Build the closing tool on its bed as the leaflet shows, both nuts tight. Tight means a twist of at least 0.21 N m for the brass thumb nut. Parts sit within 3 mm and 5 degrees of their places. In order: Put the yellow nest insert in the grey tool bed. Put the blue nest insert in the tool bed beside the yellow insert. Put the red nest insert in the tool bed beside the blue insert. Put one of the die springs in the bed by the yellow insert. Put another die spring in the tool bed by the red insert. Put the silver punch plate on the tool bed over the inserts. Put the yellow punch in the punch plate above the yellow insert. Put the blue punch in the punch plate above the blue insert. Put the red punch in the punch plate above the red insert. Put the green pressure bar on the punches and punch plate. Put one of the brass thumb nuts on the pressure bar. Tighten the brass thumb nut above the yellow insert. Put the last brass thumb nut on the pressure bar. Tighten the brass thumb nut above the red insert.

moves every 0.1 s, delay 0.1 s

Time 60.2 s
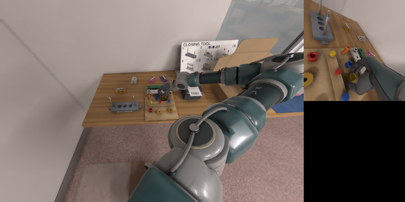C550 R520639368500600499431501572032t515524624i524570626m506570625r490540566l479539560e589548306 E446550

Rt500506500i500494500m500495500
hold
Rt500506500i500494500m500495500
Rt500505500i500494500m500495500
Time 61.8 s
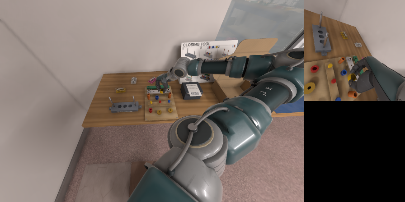C550 R512616366503600496430505571017t516530624i524562625m506564625r491540559l479540554e588544305 E446550

R458469488497498496500t501513497m500494498l500501498
R455473488497498497500t501511497r499501498
R452478488497499497500t501512497r499501499l500501499
R450484487497499497500t501513496i499493498m500493497
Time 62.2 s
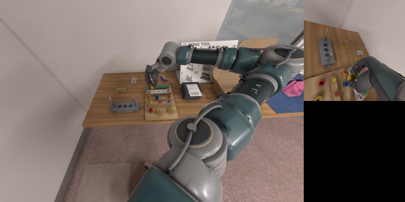C550 R496602361507599492429511570017t516530624i524562625m506564626r490541557l478541551e580549318 E446550

R448491486496498497500t501515496r500502499
R447499485496498497500
R450511486497498496500
R454524487497498497500
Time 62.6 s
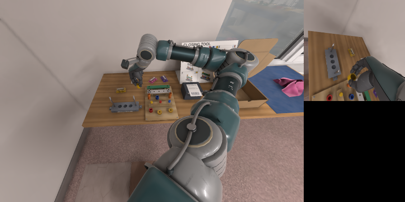C550 R476598355512599488429517568017t516531624i524562625m506563625r490543556l478542551e562560334 E446550

R464536490497498497500
R475545494498499497500
R486547497498499498500
R494543498498499499500
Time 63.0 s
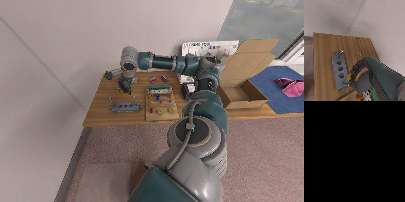C550 R465614351516597485428522566017t516531625i524562625m506563625r490543556l478542551e553568339 E446550

R498538499
R498535499
R498530499
R497521499
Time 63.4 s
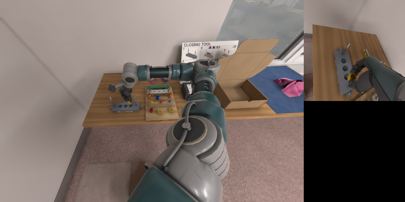C550 R464629351517597484428523565017t516531625i524562625m506563625r490543556l478542551e552571338 E446550

R497512499
hold
hold
hold
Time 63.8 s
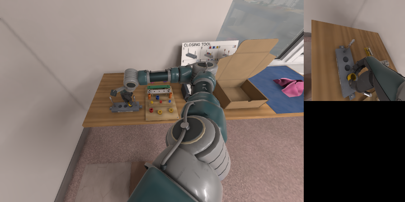C550 R464633351517597484428523565017t516531625i524562625m506563625r490543556l478542551e552572338 E446550

R498502500
hold
hold
hold
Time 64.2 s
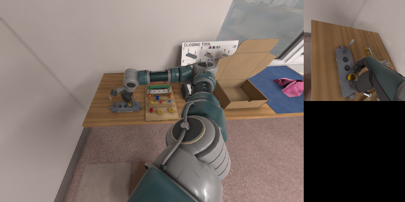C550 R464633351517597484428523565017t516531625i524562625m506563625r490543556l478542551e552572338 E446550

hold
hold
R497503498
R496503498
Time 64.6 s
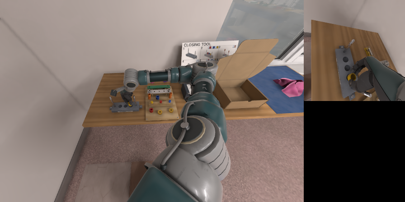C550 R464633351517597484428523565017t516531625i524562625m506563625r490543556l478542551e552572338 E446550

R497503498
hold
hold
R498505500501499497500
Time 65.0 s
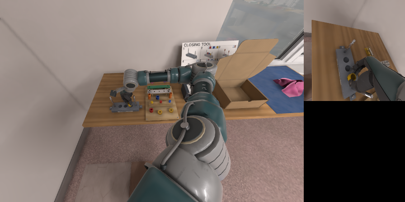C550 R463633351517597484428523565017t516531625i524562625m506563625r490543556l478542551e551572339 E446550

R498508500501499496500
R498509500
R498508499
R497506500
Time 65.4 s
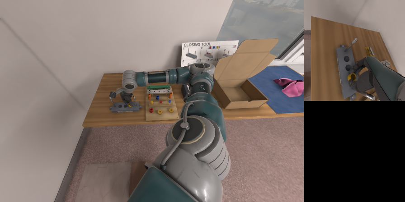C550 R463635351520597485428525565017t516531625i524562625m506563625r490543556l478542551e550573339 E446550

R496503501501500501500
R497502501504500504500
R499502500507500507500
R500503498509500509500
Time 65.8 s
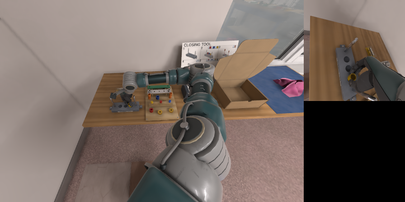C550 R463636352516598489427519566017t515530625i524562625m506563625r490543556l478542551e552573338 E446550

R500503497509500509500
R500505496506499507500
R499506497503499504500
R499506498
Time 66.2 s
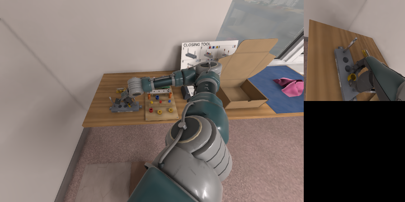C550 R463637351504600499425504567017t515530625i524562625m506563625r490543556l478542551e556570336 E446550

R498505498
R498504498500500500500
hold
hold
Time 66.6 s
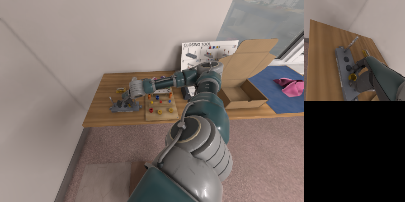C550 R463638351503600500425503567017t515530625i524561625m506563625r490543556l478542551e557570336 E446550

hold
Rt501508498i499497499m500497499
Rt501500500i500500501m500499500
Rt500499500i500501500m500501500
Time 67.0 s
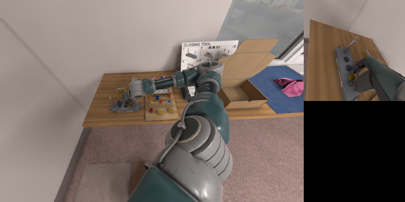C550 R463638351503600500425503567018t515530625i524562625m506564625r490543556l478542551e557570336 E446550

Rt500498500i500501500m500501500
Rt500498500i500502500m500502500
Rt500498500i500503500m500503500
Rt500493500i500510500m500509500r500500503l500498502
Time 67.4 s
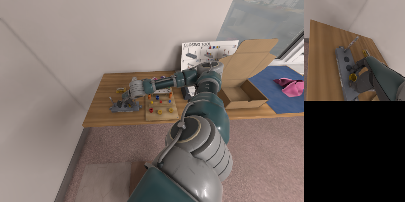C550 R463638350503600500425503567022t515527625i524563626m506566626r490543556l478542551e557570336 E446550

Ri500511500m500507500r500499504l501497503
Ri500510500m500504500r500497505l501498505
Ri500503500r500498505
R498502500r500500504
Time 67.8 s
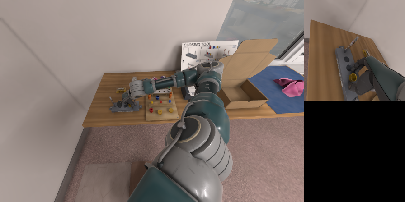C550 R463638350503600500425503567038t515521625i524575626m506573626r490541561l479539555e557570336 E446550

Ri500498500r500501503l500500502
Rr500500502
Rr500500502l500500502
hold
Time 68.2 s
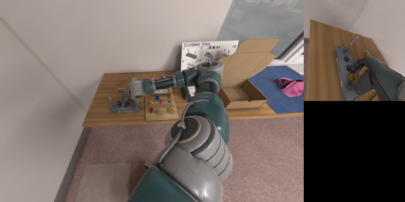C550 R463638351503600500425503567037t515521625i524573626m506573626r490541565l479539558e557570336 E446550

Rr500499501l500500502
Rr500499501
R498496499
R498484499
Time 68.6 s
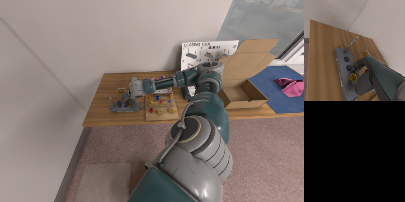C550 R464638351504600500425503567037t515521625i524573625m506573626r490540566l478539560e557570336 E446550

R498470500
R500458500500499500500
R503452501500497500500
R506450503500496500500
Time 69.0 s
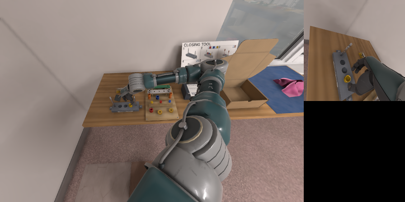C550 R464623351503600500425502566037t515521625i524573625m506573626r490540566l478539560e560565335 E446550

R512452505499496500500
R520456508499497500500e538468474
R530467512499497500500e545467465
R538481515499497500500
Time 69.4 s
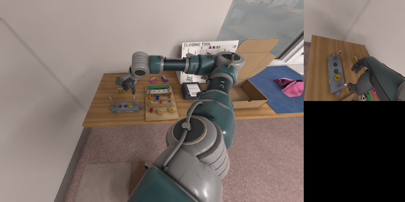C550 R472603354502600500422502562037t515521625i524573625m506573626r490540566l478539560e570556329 E446550

R543497517499497500500
R544511517500496500500
R542522517500496499500
R537530516499497499500
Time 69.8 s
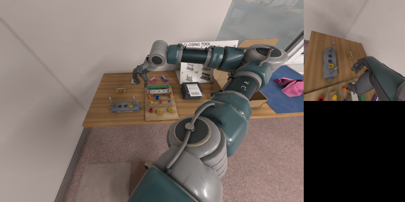C550 R490602362501600500419501558037t515521625i524573625m506573626r490540566l478539560e582545315 E446550

R532537514499497500500
R528542511500497500500e513497481
R522542508500497499500e510505488
R514539505499497499500
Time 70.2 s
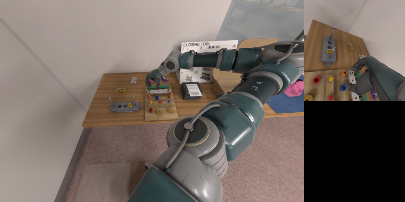C550 R505617368501600500416501555037t515521625i524573625m506573626r490540566l478539560e585544310 E446550

R506531502
R500522499500499500500
R496512498
R495506498
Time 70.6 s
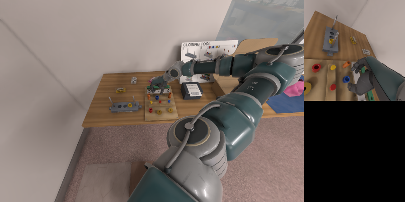C550 R509629369500600499415501552037t515521625i524573625m506573626r490540566l478539560e584545312 E446550

hold
hold
R496501497
hold
